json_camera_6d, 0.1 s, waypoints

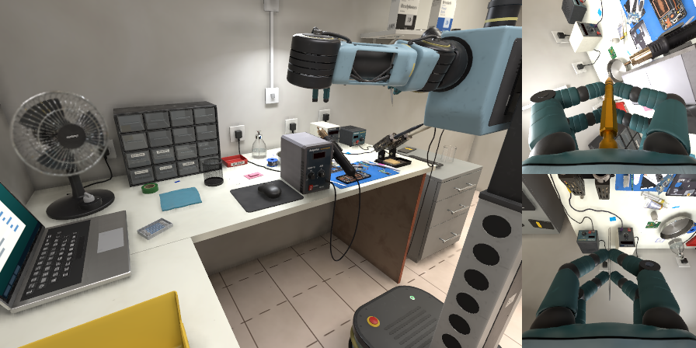R 581 -371 1157, -25 57 79, -88 20 -43, 0, tips 19 -7 130, 19 6 130, -19 9 130, -19 -7 131. L 215 -286 969, 12 40 91, -10 92 -39, 4, tips 19 10 108, 19 -10 109, -19 -6 107, -19 6 107. Base. Camera 1214, -2 -92 -39
{"right": {"position": [0.581, -0.371, 1.157], "rotation": [0.395, 0.801, -0.449, -0.883, 0.196, -0.426], "gripper": 0.000, "thumb": [0.019, -0.007, 0.130], "index": [0.019, 0.006, 0.130], "middle": [-0.019, 0.009, 0.130], "ring": [-0.019, -0.007, 0.131]}, "left": {"position": [0.215, -0.286, 0.969], "rotation": [0.987, 0.045, -0.155, -0.103, 0.916, -0.388], "gripper": 0.004, "thumb": [0.019, 0.010, 0.108], "index": [0.019, -0.010, 0.109], "middle": [-0.019, -0.006, 0.107], "ring": [-0.019, 0.006, 0.107]}, "base": [0.000, 0.000, 0.000]}

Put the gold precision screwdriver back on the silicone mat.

{"right": {"position": [0.579, -0.371, 1.157], "rotation": [0.398, 0.802, -0.446, -0.881, 0.199, -0.429], "gripper": 0.000, "thumb": [0.019, -0.005, 0.130], "index": [0.019, 0.003, 0.129], "middle": [-0.019, 0.004, 0.129], "ring": [-0.019, -0.003, 0.129]}, "left": {"position": [0.214, -0.285, 0.969], "rotation": [0.987, 0.049, -0.155, -0.107, 0.914, -0.392], "gripper": 0.000, "thumb": [0.019, 0.006, 0.105], "index": [0.019, -0.003, 0.103], "middle": [-0.019, -0.001, 0.103], "ring": [-0.019, 0.001, 0.103]}, "base": [0.003, 0.005, 0.008]}
